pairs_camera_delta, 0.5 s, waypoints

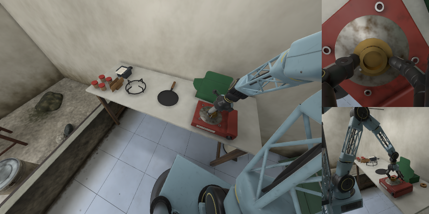R 384 32 780, -4 44 90, 90 -38 23, 51, tips 0 -39 175, 30 103 173, 0 35 179, -30 105 172. Base. Camera 757, 0 -60 -80

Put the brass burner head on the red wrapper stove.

position x=+0 y=+0 z=+0 grip=+24 thumb thumb_x=+0 thumb_y=-12 thumb_z=+1 index index_x=+0 index_y=+22 index_z=-17 middle middle_x=+0 middle_y=+13 middle_z=-1 ring ring_x=+0 ring_y=+21 ring_z=-16 | base forward=+0 left=+0 turn_left=+0.0
